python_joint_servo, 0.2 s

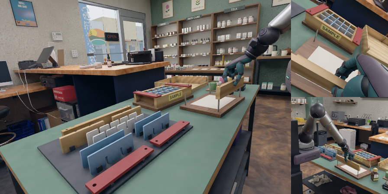R joints 106 49 56 127 -25 6 -33, 344 -232 124, 3 15 -99, 99 -13 1, 14, tips 15 33 124, 24 61 125, 6 62 125, -10 43 57, -21 41 54. Torso joints 758. Base. Camera 178 621 291, 62 -74 -26, -78 -63 -8
arm.servo_j([1.853, 0.856, 0.973, 2.220, -0.435, 0.107, -0.569])
arm.gripper.move(0.014)
arm.move_thumb(0.015, 0.033, 0.124)
arm.move_index(0.024, 0.061, 0.125)
arm.move_middle(0.006, 0.062, 0.125)
arm.move_ring(-0.010, 0.043, 0.057)
arm.move_little(-0.021, 0.041, 0.054)
torso.move(0.758)
base.move(0.000, 0.000, 0.000)

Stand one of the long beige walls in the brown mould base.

arm.servo_j([1.815, 0.889, 0.919, 2.211, -0.451, 0.069, -0.579])
arm.gripper.move(0.000)
arm.move_thumb(0.016, 0.044, 0.121)
arm.move_index(0.023, 0.056, 0.124)
arm.move_middle(0.006, 0.056, 0.123)
arm.move_ring(-0.011, 0.042, 0.056)
